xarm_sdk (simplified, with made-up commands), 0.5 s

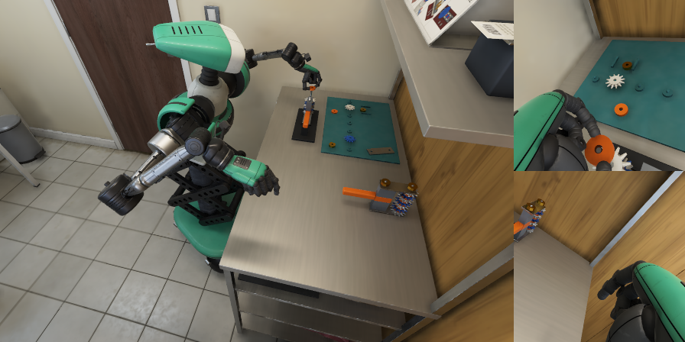R 414 -405 253, 31 1 -95, 95 0 31, 39, tips 15 10 125, 16 84 126, 7 44 74, -10 40 66, -21 39 59. L 442 378 154, 24 -21 -95, -65 -76 0, 18, tips 16 -21 106, 18 -63 108, 6 -44 68, -10 -42 60, -21 -40 54. Base. Camera 542 -860 815, -21 67 -71, 96 30 -1
right.set_servo_cartesian([413.6, -404.5, 253.1, 161.9, -0.6, 90.2])
right.set_gripper_position(348)
right.move_thumb(15.0, 9.6, 124.5)
right.move_index(15.5, 84.1, 125.7)
right.move_middle(6.5, 43.8, 73.8)
right.move_ring(-9.9, 39.8, 66.0)
right.move_little(-21.2, 39.4, 59.2)
left.set_servo_cartesian([442.3, 378.3, 154.2, 179.8, -18.9, -40.8])
left.set_gripper_position(155)
left.move_thumb(16.1, -20.9, 106.3)
left.move_index(18.2, -62.7, 108.0)
left.move_middle(6.4, -44.2, 67.6)
left.move_ring(-10.2, -41.6, 59.8)
left.move_little(-21.2, -40.1, 54.5)
base.move(0.0, 0.0, 0.0)

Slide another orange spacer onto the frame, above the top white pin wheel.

right.set_servo_cartesian([413.5, -404.4, 253.2, 161.9, -0.5, 90.2])
right.set_gripper_position(350)
right.move_thumb(15.0, 9.7, 124.6)
right.move_index(15.6, 84.3, 125.7)
right.move_middle(6.5, 43.8, 73.9)
right.move_ring(-9.9, 39.9, 65.6)
right.move_little(-21.0, 39.3, 59.2)
left.set_servo_cartesian([441.9, 379.1, 104.3, 179.8, -18.9, -40.8])
left.set_gripper_position(123)
left.move_thumb(17.1, -22.9, 106.3)
left.move_index(18.8, -59.2, 106.4)
left.move_middle(6.4, -44.2, 67.7)
left.move_ring(-10.2, -41.6, 60.8)
left.move_little(-20.7, -40.0, 54.7)
